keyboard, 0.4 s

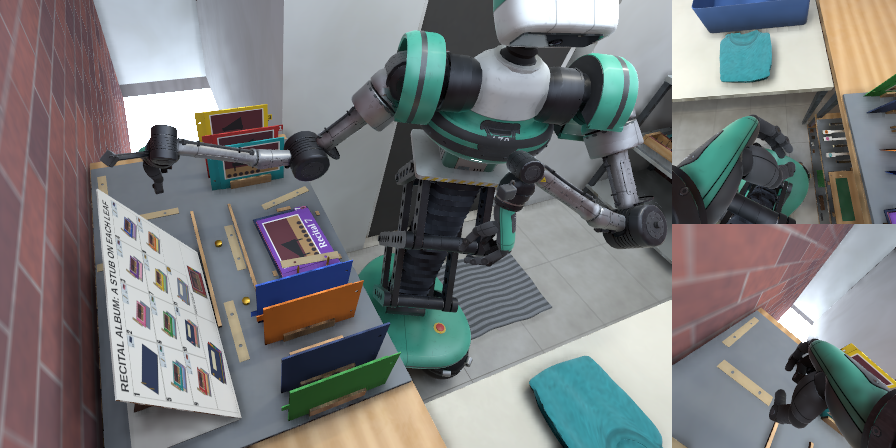R -367 735 753, -8 100 0, -50 -4 86, 18, tips 17 24 107, 17 70 108, 6 44 74, -10 41 66, -21 39 60. L 373 703 575, -58 81 8, -57 -47 67, 12, tips 15 -33 124, 24 -60 125, 6 -60 125, -10 -40 66, -21 -39 60. Base. Camera 868, 8 74 67, 99 -11 0

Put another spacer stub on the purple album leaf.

R> a13 f64 w13 e7 l4 x1
